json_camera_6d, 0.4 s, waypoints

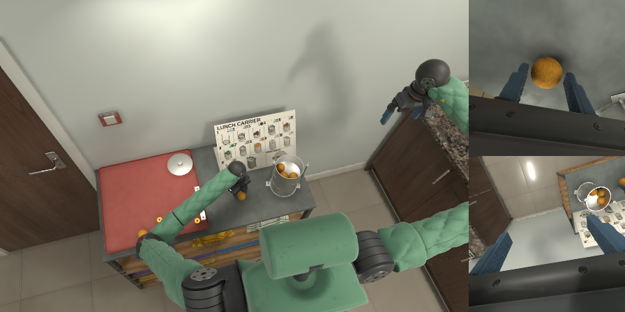R 565 -130 1159, -3 50 86, -97 18 -14, 110. L 32 193 1713, 10 61 78, 73 -58 36, 52. Base. Camera 1611, 3 -51 -86
{"right": {"position": [0.565, -0.130, 1.159], "rotation": [0.229, 0.844, -0.485, -0.973, 0.182, -0.143], "gripper": 0.110}, "left": {"position": [0.032, 0.193, 1.713], "rotation": [-0.677, -0.532, 0.508, 0.728, -0.582, 0.362], "gripper": 0.052}, "base": [0.000, 0.000, 0.000]}

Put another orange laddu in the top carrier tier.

{"right": {"position": [0.565, -0.130, 1.159], "rotation": [0.230, 0.842, -0.488, -0.973, 0.184, -0.139], "gripper": 0.110}, "left": {"position": [0.033, 0.193, 1.713], "rotation": [-0.678, -0.537, 0.502, 0.729, -0.578, 0.366], "gripper": 0.047}, "base": [0.000, 0.000, -0.001]}
